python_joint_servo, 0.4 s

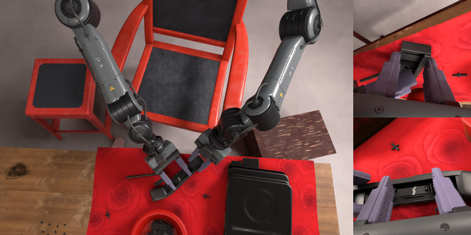R joints 65 20 -89 53 -15 3 -110, 744 -36 27, 60 58 -55, 70 -71 2, 55. L joints 54 11 -48 54 -53 -30 50, 691 20 25, 41 -40 -82, 71 71 0, 35. Torso joints 306. Base. Camera 815 -46 871, -31 -1 -95, -5 100 1
right.servo_j([1.129, 0.343, -1.547, 0.933, -0.257, 0.047, -1.926])
right.gripper.move(0.055)
left.servo_j([0.950, 0.187, -0.845, 0.941, -0.919, -0.532, 0.870])
left.gripper.move(0.035)
torso.move(0.306)
base.move(0.000, 0.000, 0.000)

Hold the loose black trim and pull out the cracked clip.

right.servo_j([1.121, 0.335, -1.550, 0.915, -0.249, 0.056, -1.931])
right.gripper.move(0.050)
left.servo_j([0.947, 0.187, -0.847, 0.940, -0.917, -0.531, 0.868])
left.gripper.move(0.025)
